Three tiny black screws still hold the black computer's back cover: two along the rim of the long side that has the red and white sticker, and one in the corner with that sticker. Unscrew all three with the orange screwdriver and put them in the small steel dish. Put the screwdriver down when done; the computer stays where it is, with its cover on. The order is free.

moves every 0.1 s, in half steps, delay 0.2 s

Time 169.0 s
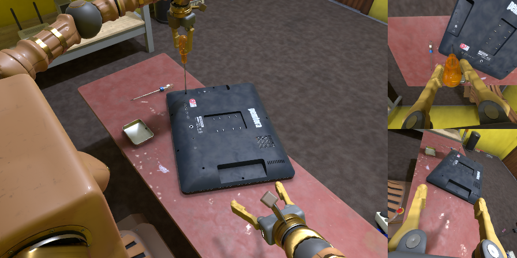C548 R535660337472547584593491537100e535570250 L490649476501600501577500436031e424598431

L490498491502648501500
L490498491502646501500
L490498491502646501500
L496498493501646502500
L496498493501648502500
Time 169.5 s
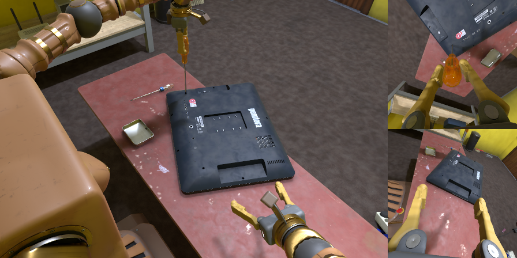C548 R535660337472547584593491537100e535570250 L490649476501600501473501404031e424597432

L496498493501648502500e544514478
L492498493502648501500
L494498492501646502500
L492500493501646502500
L497496491501646502500
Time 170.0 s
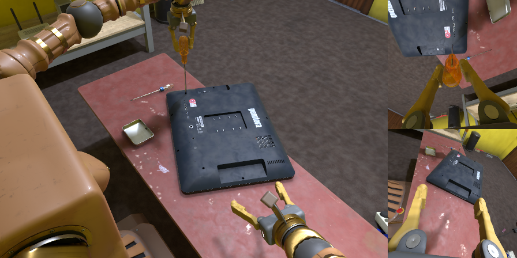C548 R535660337471547584593491537100e535570250 L490649476501600501403501476031e425598431

L492498491502640501500
L493498494500602500500
hold
L492498493500520500500
hold
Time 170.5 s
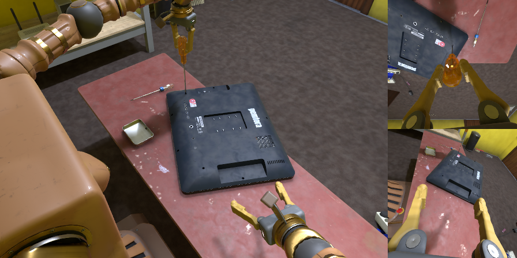C548 R535660337472547584593491537100e535570250 L490649476501600501426500567031e425598431

hold
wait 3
L494500492
L494506492
L494510492
hold
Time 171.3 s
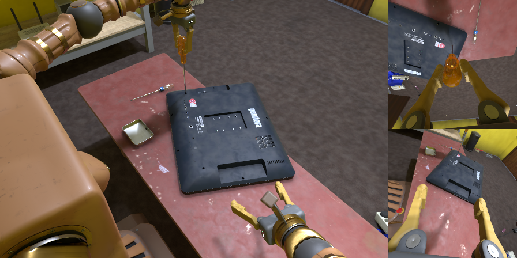C548 R535660337472547584593491537100e535570250 L490649476501600501432500573031e425598431

L495504490500494500500
L495504490500454500500
L491504487501410498500
L490504491499374498500
L492504491499358498500
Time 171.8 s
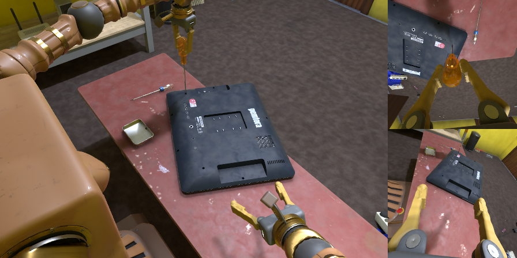C548 R535660337472547584593491537100e535570250 L490650476500600501428500569031e426598431

L492504493497354497500
L493504489499352498500
L492504491499352498500
L492504491499350498500
L496504493498352499500
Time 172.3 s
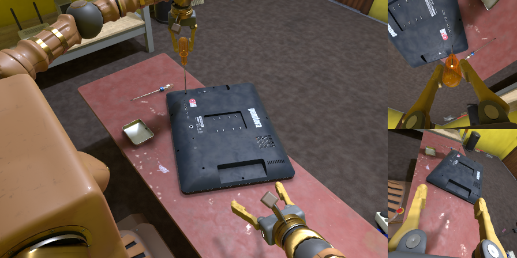C548 R535660337472547584593491537100e535570250 L490650476501600502402501482031e425598431

L492504491499352498500
L492504491499352498500
L492504491499352498500
Re506506523 L491504495497350497500e542518479
L493504496496350499500
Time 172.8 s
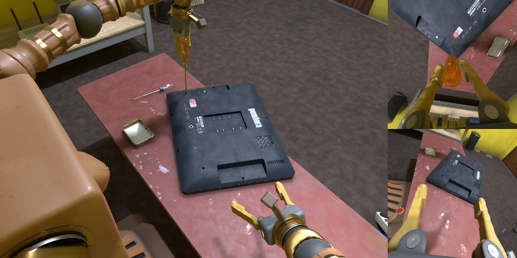C548 R535660337472547584593491537100e535570250 L490650476501600502456502410031e424598432

L493504489499352498500
L491504489499352498500
L490504491499352498500
L492504493497352497500
L495504494496352499500
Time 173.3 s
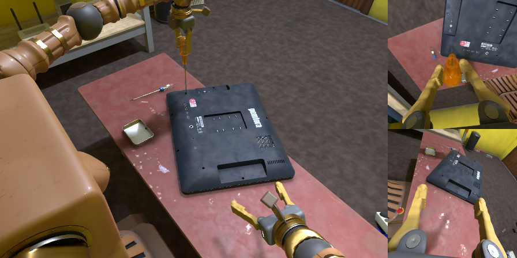C548 R535660337472547584593491537100e535570250 L490650476501600502564501423031e424599432

L497504491498352499500
L496504493498350499500
L492506491499350498500
L492506491499352498500
L492506491499352498500
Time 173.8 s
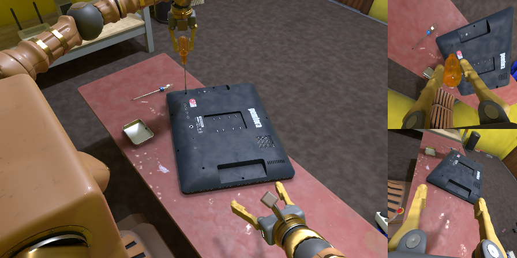C548 R535660337472547584593491537100e535570250 L490650476501600502599499517031e425599431

L493506489499352498500
L492506493497352497500
L492506493497352497500
L495506496496358499500
L494506492498398499500
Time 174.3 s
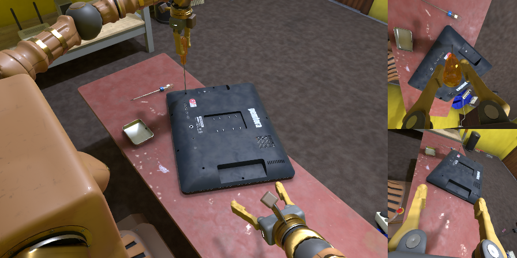C548 R535660337472547584593491537100e535570250 L490650476501600502535498594031e424599432

L494506492498442499500
hold
L492506493
hold
hold
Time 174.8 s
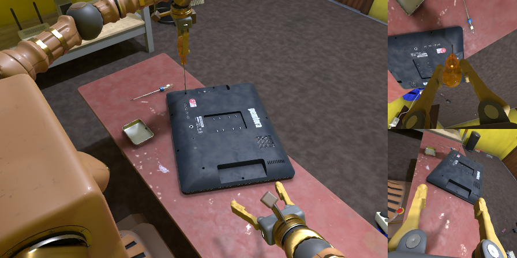C548 R535660337472547584593491537100e535570250 L490650476501600501470499595031e425599431

L492498491
L493492489500508500500
L492490491500546500500
L495490494499590502500
L496494493501626502500
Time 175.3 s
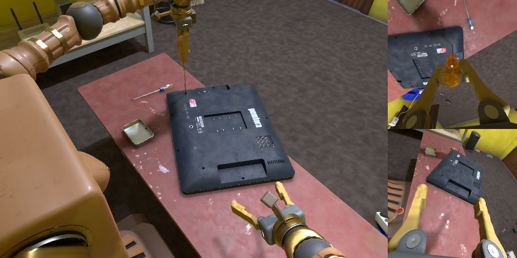C548 R535660337472547584593491537100e535570250 L490650476501600501472499596031e425599431

L492498491502640501500
L492498491502646501500
L493498489502646501500
L495498490502646501500e538512484
L492498491502646501500
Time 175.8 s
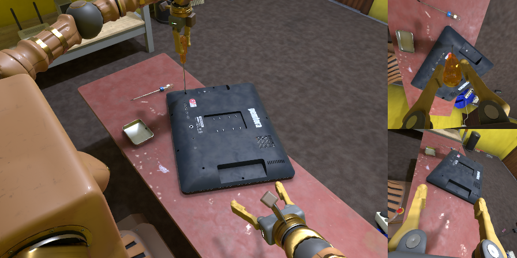C548 R535660337472547584593491537100e535570250 L490649476501600501557499582031e425598431

L490498493502646501500
L492496491502646501500
L492498491502648501500
L496498493501648502500
L496498493501648502500
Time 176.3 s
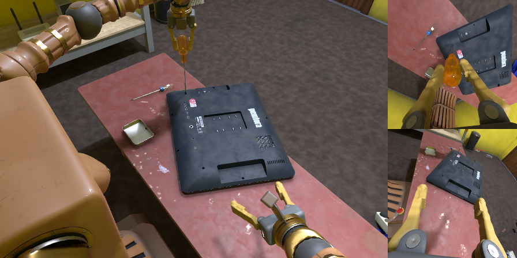C548 R535660337472547584593491537100e534570250 L490649476501600501600499493031e424599432

L496498493501646502500
L492498493502646501500
L490498491502646501500
L490498491502648501500
L495498490501648502500
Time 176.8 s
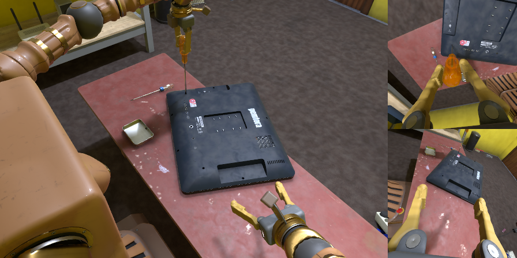C548 R535660337472547584593491537100e534570250 L490649476501600501544501410031e425598431

L496498493501648502500
L496498493501646502500
L493498494501646502500
L494498492501646502500
L495498496499648502500
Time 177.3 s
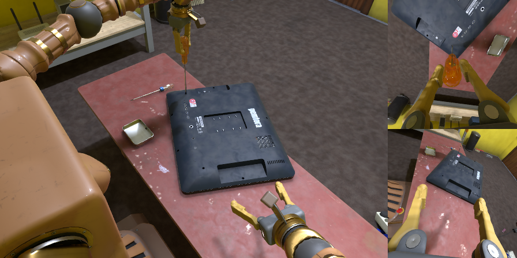C548 R535660337472547584593491537100e534570250 L490649476501600501444502417031e425598431

L493498496499648502500
L490498491502648501500
L490498491502646501500
L490498491502646501500
L494498492501638502500
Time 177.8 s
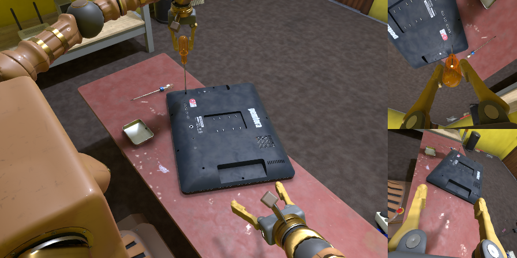C548 R535660337472547584593491537100e534570250 L490649476501600501400501507031e426597431

L493498489502600501500
L493498494500556500500
hold
L494498492500506500500
hold
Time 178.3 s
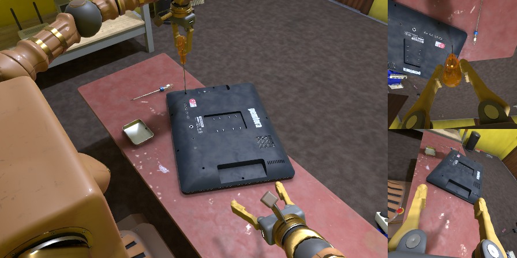C548 R535660337472547584593491537100e534570250 L490649476501600501430500571031e425597431

hold
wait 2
L493500494
L493502494
L493506494
L494510492
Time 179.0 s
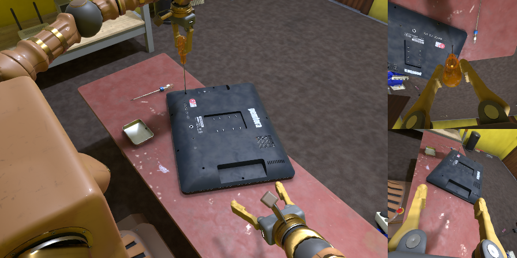C548 R535660337472547584593491537100e534570250 L490649476501600501432500573031e425597431

hold
L494504492500494500500
L491504489501454498500
L490504491499410498500
L492504491499374498500
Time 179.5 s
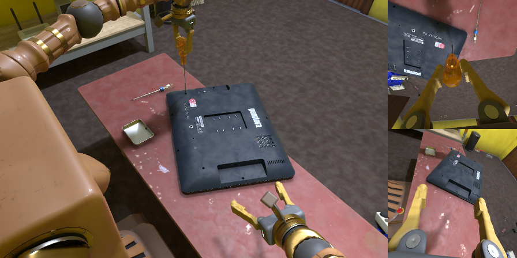C548 R535660337472547584593491537100e534570250 L490650476501600501432500573031e426597431

L492504493497358497500
L493504489499354498500
L492504491499352498500
L494504492499352498500
L498504493498352499500
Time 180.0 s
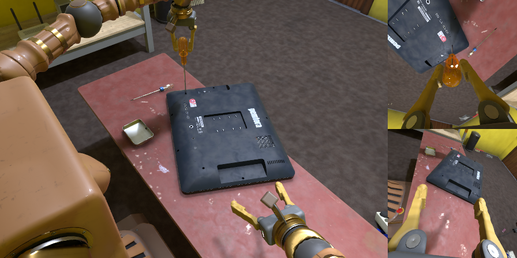C548 R535660337472547584593491537100e534570250 L490650476501600502400501502031e424597431

L494504492499352498500
L494504492499352498500
L492504493499352498500
L492504493499350498500
L492504493499350498500
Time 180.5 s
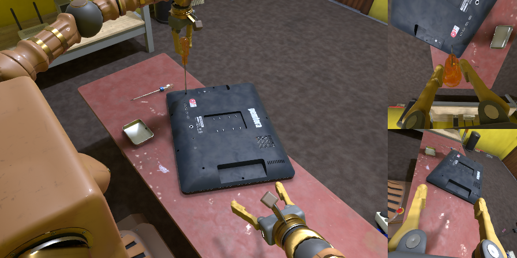C548 R535660337472547584593491537100e534570250 L490650476501600501447502415031e425597431

L492504493499352498500
L492504493499352498500
L490504493499352498500
L490504493499352498500
L493504494498350499500
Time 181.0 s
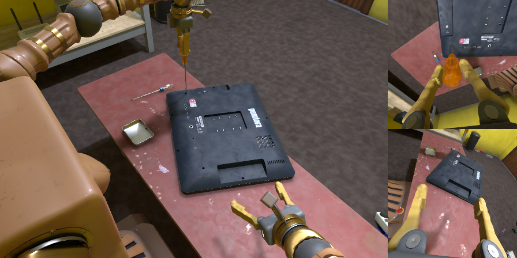C548 R535660337472547584593491537100e534570250 L490650476501600501547500412031e425597431

L494504492498352499500e539520481
L494504492498352499500
L490504491499352498500
L490504491499352498500
L494504492498352499500
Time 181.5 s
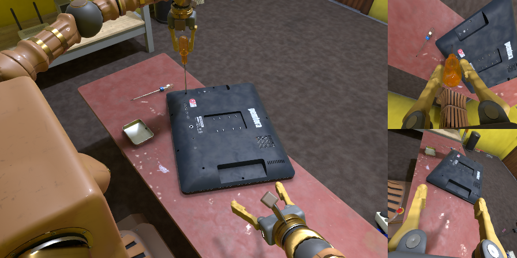C548 R535660337472547584593491537100e534570250 L490650476501600501600499496031e425597431

L494504492498352499500
L493504496496350499500
L494504492498352499500
L491504489499352498500
L492504491498360499500
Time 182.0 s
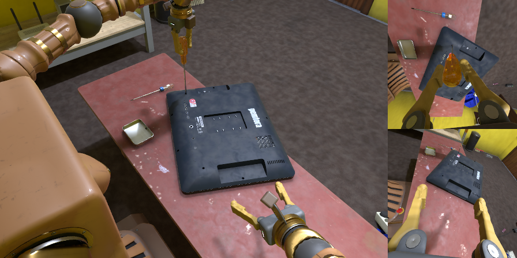C548 R535660337472547584593491537100e534570250 L490650476501600502553498585031e425597431

L490504491499398498500
L492504491498442499500
hold
hold
hold
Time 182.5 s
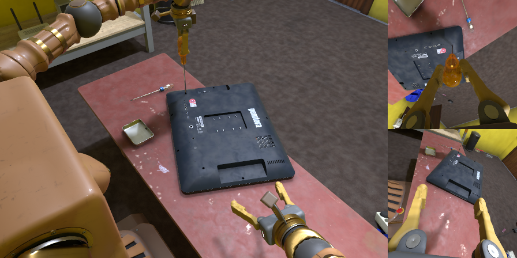C548 R535660337472547584593491537100e534570250 L490650476501600502472498596031e424597431

hold
L492498491
L490492493498508499500
L493490494498546501500
L495490494499592502500
L497494491501626502500
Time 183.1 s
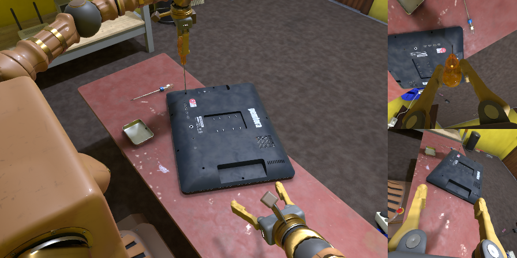C548 R535660337472547584593491537100e534570250 L490650476501600502470499595031e424597432

L492498493502640501500
L492498491502644501500
L492498491502646501500
L492498491502648501500
L492498493502648501500
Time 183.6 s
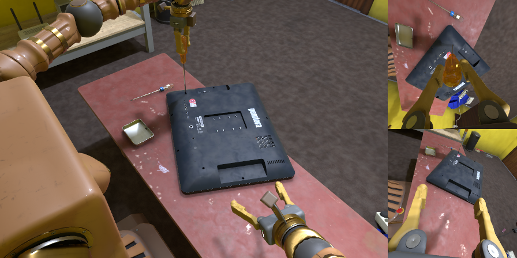C548 R535660337472547584593491537100e534570250 L490649476501600501547499588031e425597431

L492498493502646501500
L492498493502646501500
L496498493501646502500
L496498493501648502500
L496498493501648502500
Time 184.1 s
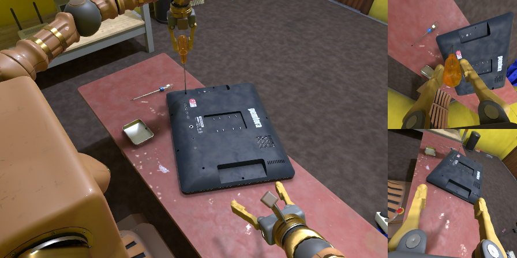C548 R535660337472547584593491537100e534570250 L490649476501600501600499503031e424596431

L490498493502648501500
L490498491502646501500
L490498491502646501500
L494498492501646502500
L496498493501648502500
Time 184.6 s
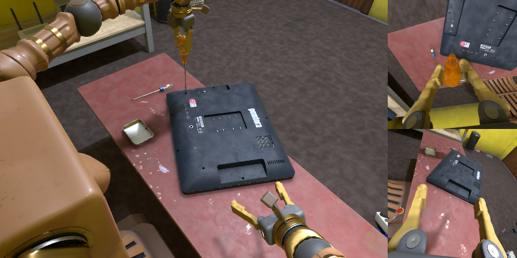C548 R535660337472547584593491537100e534570250 L490649476501600501553501415031e424596431

L497498491501648502500
L490498491502648501500
L490498491502646501500
L494498492501646502500
L496496493501646502500
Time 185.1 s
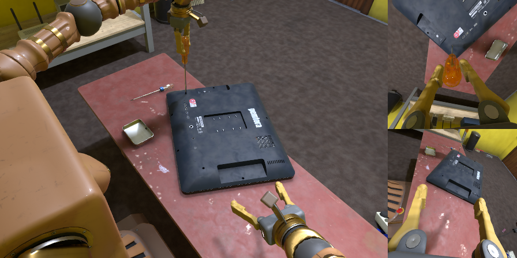C548 R535660337472547584593491537100e534570250 L490649476501600501453502412031e425596431

L493496494501648502500
L493498494501648502500
L493498494501646502500
L494498492501646502500
L490498493502638501500
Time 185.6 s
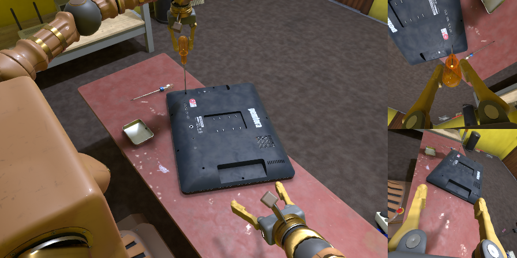C548 R535660337472547584593491537100e534570250 L490649476501600501400501496031e425596431

L490498491502602501500
hold
hold
L494498492500506500500
hold
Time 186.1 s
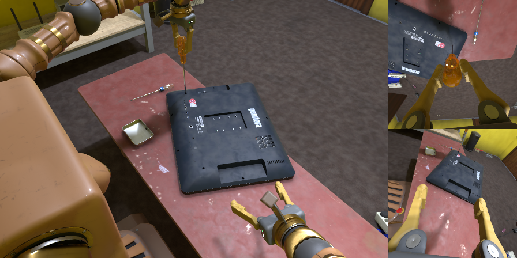C548 R535660337472547584593491537100e534570250 L490649476501600501428500570031e424596431

hold
hold
L493500494
hold
L493506494
L493510494
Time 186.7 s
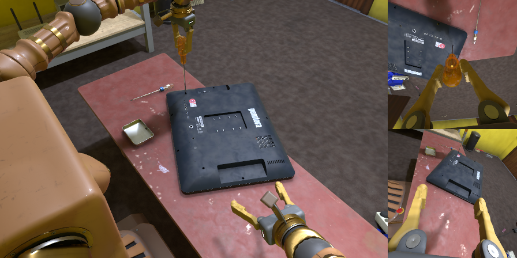C548 R535660337472547584593491537100e534570250 L490649476501600501432500574031e424596431

hold
L494506492500492500500
L494506492500454500500
L492506493499408498500e536520486
L492506493499374498500e530524484
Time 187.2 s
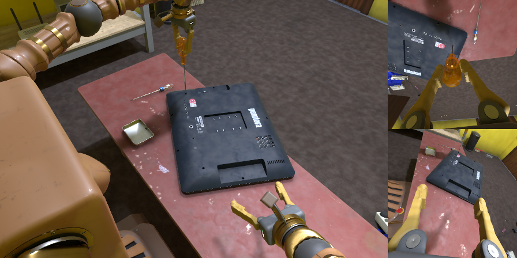C548 R535660337472547584593491537100e534570250 L490650476501600501432500573031e425596431

L492506493499358498500e532518483
L492506491499354498500e534516485
L492506491499352498500
L492506491499352498500
L492506493499352498500
